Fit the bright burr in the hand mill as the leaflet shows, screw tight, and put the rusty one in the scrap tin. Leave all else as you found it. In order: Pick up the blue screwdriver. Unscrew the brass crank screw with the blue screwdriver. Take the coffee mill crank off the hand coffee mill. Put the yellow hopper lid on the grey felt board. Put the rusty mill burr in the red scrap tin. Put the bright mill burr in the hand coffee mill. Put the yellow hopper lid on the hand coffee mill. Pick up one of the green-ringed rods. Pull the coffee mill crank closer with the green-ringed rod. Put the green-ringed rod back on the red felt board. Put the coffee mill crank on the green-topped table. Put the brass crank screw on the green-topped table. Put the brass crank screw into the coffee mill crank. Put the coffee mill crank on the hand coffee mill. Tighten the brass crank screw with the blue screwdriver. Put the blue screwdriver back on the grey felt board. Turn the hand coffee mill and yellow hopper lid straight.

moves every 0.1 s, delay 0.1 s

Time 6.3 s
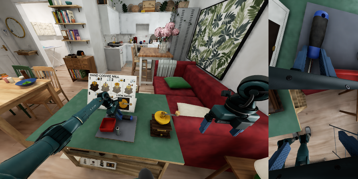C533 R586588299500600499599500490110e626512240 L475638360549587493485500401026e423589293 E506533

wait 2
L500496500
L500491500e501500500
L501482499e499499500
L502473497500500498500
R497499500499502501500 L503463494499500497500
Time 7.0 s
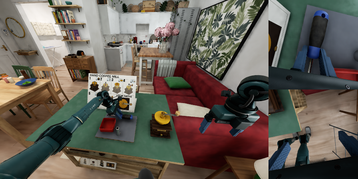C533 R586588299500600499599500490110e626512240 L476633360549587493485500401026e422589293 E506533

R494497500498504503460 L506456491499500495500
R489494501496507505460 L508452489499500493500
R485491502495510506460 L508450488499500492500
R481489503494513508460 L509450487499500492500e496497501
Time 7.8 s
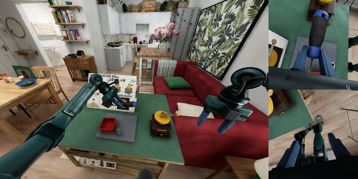C533 R574581300481597487591513461057e623508246 L483595349564576492487501401026e416586293 E506533

R478488503493514509500 L522469465498500492500
R479488504493515510500 L523471463498500492500e504511494
R479487504493515510500 L524472462499500492500e506511494
R479487503492514510500 L525472461499500492500e507510495
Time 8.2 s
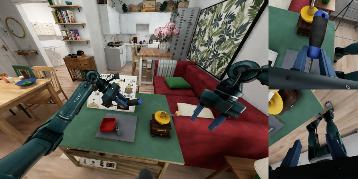C533 R564576302465592484578520441055e621507249 L492581334572569492488500401026e417590290 E506533

R478487504492514509500 L524472462499500493500e508507497
R479488505493515509500 L521474465499500493500e509506499
R479488505493515509500 L519478469499500494500
R479487504493514510500 L514484477499500495500
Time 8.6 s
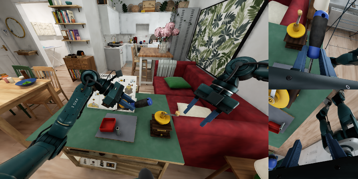C533 R555571304449585483561521424055e621507250 L502570319579561491489501401026e420592290 E506533

R479487505493514510500 L509489486499500497500
R479487505493515510500 L504495494499500498500
R479487505493515509500
R479486505493514509500
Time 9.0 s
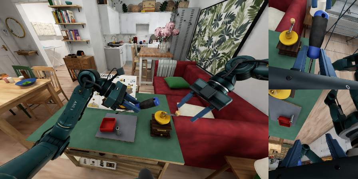C533 R546565306435575487540519411055e621507251 L505566313581557491489500401026e422593290 E506533

R479487505493514510500
R480487506493515510500
R480487506493515510500
R480486506493514509500
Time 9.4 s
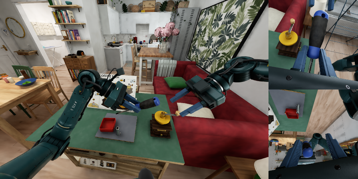C533 R537560308423564495518513403055e621508250 L505566313582557491489500401026e422593290 E506533

R480487506493514509500
R481487506493514509500
R484489505494512508500
R489492503496509506500
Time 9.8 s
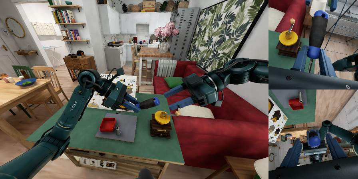C533 R529554310416554505497504400055e621507250 L505566313581557491489500401026e422593290 E506533

R493495502497506504500
R497497501
hold
hold
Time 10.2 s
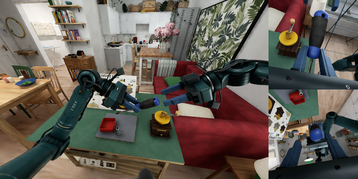C533 R526552311414550509489500401055e621507250 L505566314581557491489500401026e422593290 E506533

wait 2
R502500501500501500500
R505499502501502500500
R510498502501503499500
R514497503501504499500
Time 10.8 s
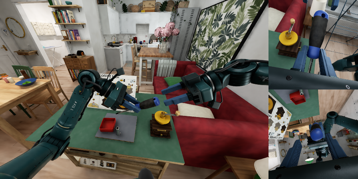C533 R528552312414550511487501401055e622507248 L505566314581557491489500401026e422593290 E506533

R518496504501505499500
R522496505501505499500
R525495505502506499500e506500481
R528494504502508499500
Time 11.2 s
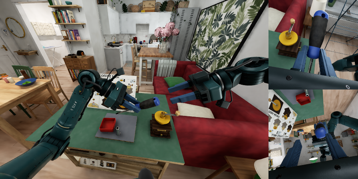C533 R536550314416551518480502402055e624508242 L505566314582557491489500401026e422593290 E506533

R529493503502509500500
R531493502501509501500
R532494501501509501500e508510475
R532495500501509502500e507511476
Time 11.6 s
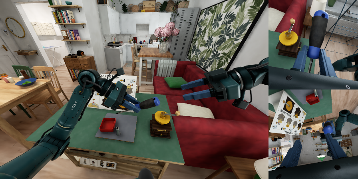C533 R549548315419550530468504405055e628512231 L505566314582557491489500401026e422593290 E506533

R530495499501508503500
R528497498501508504500
R525499497501507504500
R521500497500506505500
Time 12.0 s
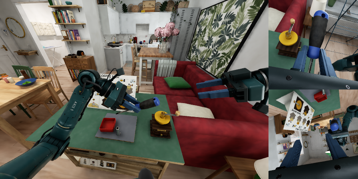C533 R561546314421546540456504410055e632521221 L505567314582557491489500401026e422593290 E506533

R517501498500505506500
R502501494500499500500 L505498494
hold
hold
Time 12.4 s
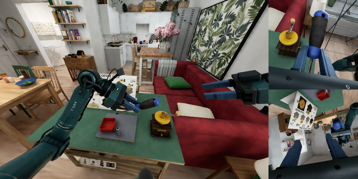C533 R563546314421545542455504411055e632522220 L505567313581557491489500401026e421593290 E506533

hold
hold
E498500
E486499
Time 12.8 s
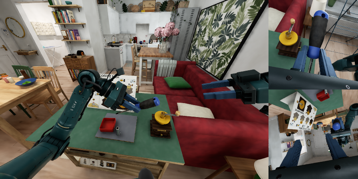C533 R563546314421546542455504411055e632521220 L505567313582557491489500401026e422593290 E506533

E462496
E431493
E399490
E372488
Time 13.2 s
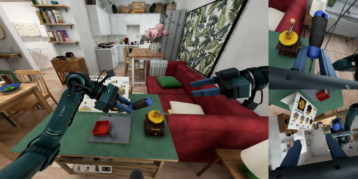C532 R546547323415546527471504404055e631522243 L490567313582557505506500400026e411593275 E496532

E352486
E341485
E340485
E348486
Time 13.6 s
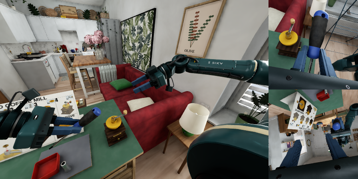C529 R480548331415546473532504405055e595523315 L439569290564557552563500422026e398595213 E460529

E365488
E390490
E422493
hold
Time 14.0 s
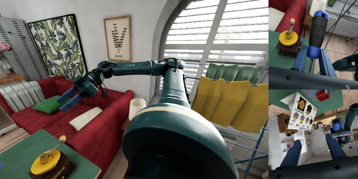C526 R425550303443546432578504437055e531525351 L413570247526557578595500468026e419596160 E428526

hold
hold
hold
hold
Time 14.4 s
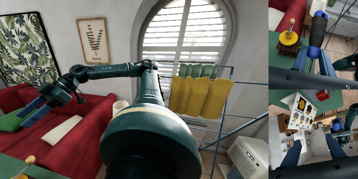C525 R417550295450546426584504446055e517525353 L411570237518557580598500478026e426596152 E422525

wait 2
B501501500
B504506500
B509514500
B515522500
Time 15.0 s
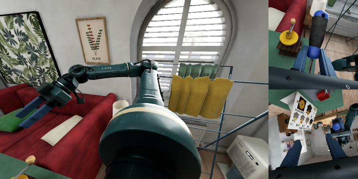C525 R417550295450545426584504446055e517525353 L411570237518558580598500478026e425596151 E422525

B518528501
B519529501
B517526500
B514520499
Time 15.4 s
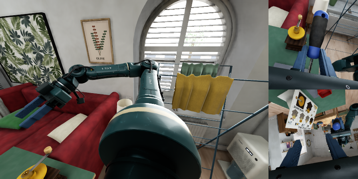C525 R417550295450546426584504446055e517525354 L411570237518557580598500478026e426596152 E422525

B508512500
hold
hold
hold
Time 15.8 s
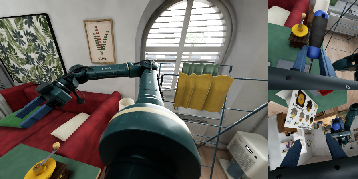C525 R417550295450546426584504446055e517525353 L411570237518557580598500478026e426596152 E422525

hold
hold
hold
hold
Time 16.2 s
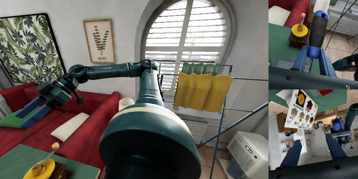C525 R417550295450545426584504446055e517525353 L411570237518557580598500478026e426596152 E422525

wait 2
R500500502
R501500504499501500500
R502500505498502500500
R502500506497502501500
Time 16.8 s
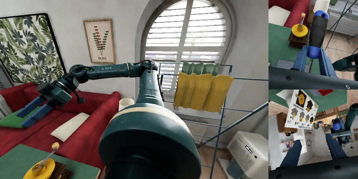C525 R417550296449545426583503445055e518527354 L411570237518557580598500478026e426596152 E422525

R502501507497502501500
R502502506496502500500
R502502505496501500500e504519503
R501502503496501500500e501522503
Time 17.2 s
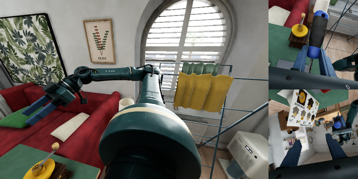C525 R418551298447541425582501442055e521534355 L411570237518557580598500478026e426596151 E422525

R500503500495500500500e499526504
R500504495495499500500e497526504
R499504491495498500500
R498505487495496500500e488526503
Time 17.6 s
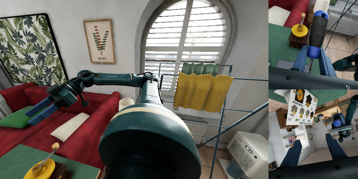C525 R418552298447535423582497443055e519544356 L411570237518557580598500478026e426597151 E422525

R497503482496494500500e482525502 Le500499500
R496503478497493499500e479522502
R496502474499493499500e476517501
R496502471500492499500e473513500
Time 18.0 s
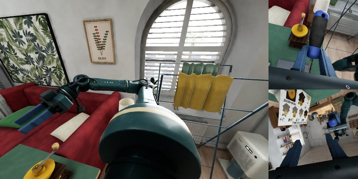C525 R417553290455531417587494450055e510554357 L411570237518557580598500478026e426596151 E422525

R497501469501491500500e469510498
R497501468503491500500e469505498
R499501468504491500500e470502497
R500501470505491500500e470498496
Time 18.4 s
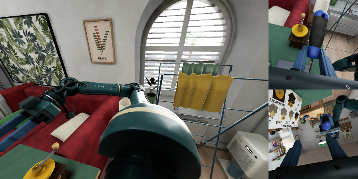C525 R415554276466534413592494462055e497556356 L411570237518557580598500478026e426596151 E422525

R501502472506492500500e473494496
R501502475507493500500e475492496
R502502478507493500500e478491496
R502503481506494500500e480491495
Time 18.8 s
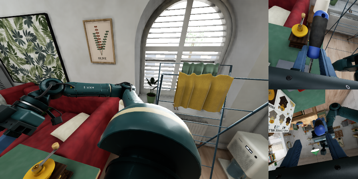C525 R416554265476542413596497472055e486553354 L411570237518557580598500478026e425596152 E422525

R501503485505496500500e485491496
R502502488505497500500e490492498
R501501492504498501500e491494497
R501501495e495498498
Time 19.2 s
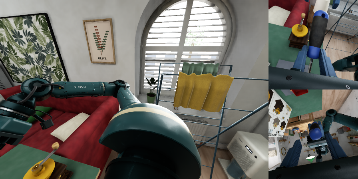C525 R416556259481549415598499478055e481550353 L411570237518557580598500478026e425596152 E422525

R500501498501499500500e497499499
Re498498499
hold
hold
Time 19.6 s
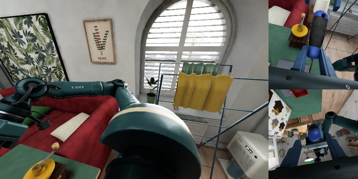C525 R416556258482550415598500479055e480550352 L411571237518557580598500478026e426596151 E422525

hold
E510502
E532506
E563513
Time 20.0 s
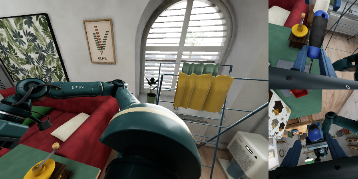C525 R417556260481550416597500478055e483550353 L411571239519557580597500477026e425596153 E423525

E596520
E625526
E644530
E653532
